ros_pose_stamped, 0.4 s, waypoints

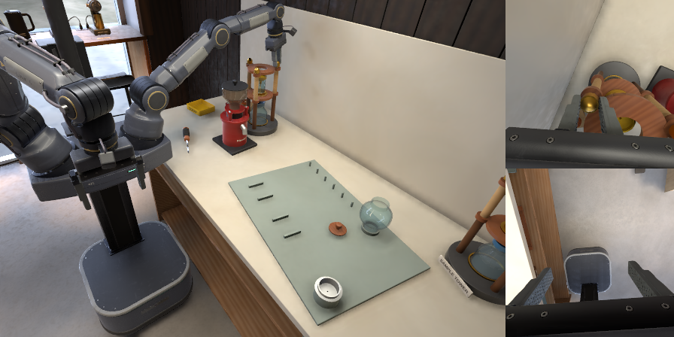R 511 -57 318, 0 0 -100, 0 -100 0, 110. L 25 840 335, 2 17 -98, 33 -93 -16, 26. Base. Camera 1094 -131 781, -62 50 -60, 60 80 4
right_pose: {position: {x: 0.5105, y: -0.0571, z: 0.3179}, orientation: {x: 1.000, y: 0.000, z: -0.001, w: 0.001}}
right_gripper: {position: 0.1100}
left_pose: {position: {x: 0.0255, y: 0.8396, z: 0.3347}, orientation: {x: -0.983, y: -0.164, z: -0.024, w: 0.084}}
left_gripper: {position: 0.0260}
base: {forward: 0.0000, left: 0.0000, turn_left: 0.000}

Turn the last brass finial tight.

right_pose: {position: {x: 0.5109, y: -0.0572, z: 0.3178}, orientation: {x: 1.000, y: 0.000, z: 0.000, w: 0.000}}
left_pose: {position: {x: 0.0256, y: 0.8400, z: 0.3350}, orientation: {x: -0.960, y: 0.265, z: 0.015, w: 0.087}}
left_gripper: {position: 0.0000}
